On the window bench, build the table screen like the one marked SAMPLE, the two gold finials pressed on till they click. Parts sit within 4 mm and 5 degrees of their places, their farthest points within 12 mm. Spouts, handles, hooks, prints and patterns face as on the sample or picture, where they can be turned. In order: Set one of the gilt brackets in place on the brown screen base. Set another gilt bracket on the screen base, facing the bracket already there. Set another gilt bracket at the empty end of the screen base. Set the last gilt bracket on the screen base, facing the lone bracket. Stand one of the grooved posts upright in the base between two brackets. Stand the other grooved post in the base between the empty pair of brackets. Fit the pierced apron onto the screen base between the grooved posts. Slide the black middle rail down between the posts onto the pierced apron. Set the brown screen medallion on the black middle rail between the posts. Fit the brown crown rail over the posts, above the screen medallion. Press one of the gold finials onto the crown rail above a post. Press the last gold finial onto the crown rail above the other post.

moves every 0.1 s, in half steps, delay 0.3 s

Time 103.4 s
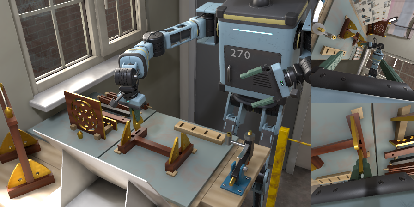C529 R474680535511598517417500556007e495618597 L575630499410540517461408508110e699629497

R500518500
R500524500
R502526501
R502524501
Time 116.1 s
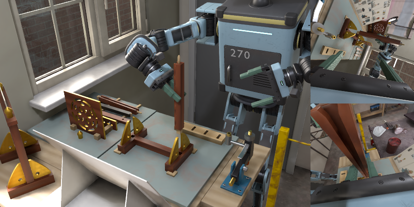C529 R520634493568557454444501417026e498615593 L575630499410540517461408508110e699629497

R499542502
R499536502
R500528500
R500518500
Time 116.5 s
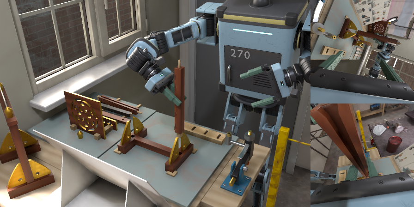C529 R520640493568557454444501417026e498618593 L575631499410540517461408508110e699629497

hold
hold
hold
R500520500
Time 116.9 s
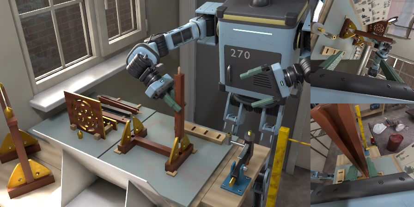C529 R520644493568557454444501417026e498620594 L575630499410540517461408508110e699629497

R500540500
R500550500
R500548500
R501546498
